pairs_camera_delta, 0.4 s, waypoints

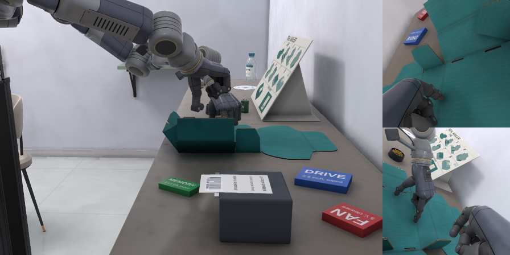R 43 -52 970, 18 88 45, 59 -46 66, 29, tips 16 16 107, 16 77 108, 6 43 74, -10 40 66, -21 39 60. L 86 18 1194, 2 97 26, -43 -22 88, 68, tips 16 11 122, 15 -102 125, 6 -43 74, -10 -40 66, -22 -39 60. Base. Camera 342, -1 -97 -26

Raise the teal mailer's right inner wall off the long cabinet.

R: position x=+2 y=+1 z=+0 rotation rx=+0.1 ry=+0.0 rz=+0.2 grip=+4 thumb thumb_x=+1 thumb_y=-4 thumb_z=+6 index index_x=+0 index_y=+6 index_z=+7 middle middle_x=+0 middle_y=+1 middle_z=+9 ring ring_x=+0 ring_y=-1 ring_z=+0 little little_x=+0 little_y=+0 little_z=+0 | L: position x=-2 y=+15 z=+6 rotation rx=+1.7 ry=-0.2 rz=+1.1 grip=-15 thumb thumb_x=+2 thumb_y=-3 thumb_z=+1 index index_x=+2 index_y=+10 index_z=+3 middle middle_x=+0 middle_y=+0 middle_z=+0 ring ring_x=+0 ring_y=+0 ring_z=+0 little little_x=+1 little_y=+1 little_z=+1 | base forward=+0 left=+0 turn_left=+0.0
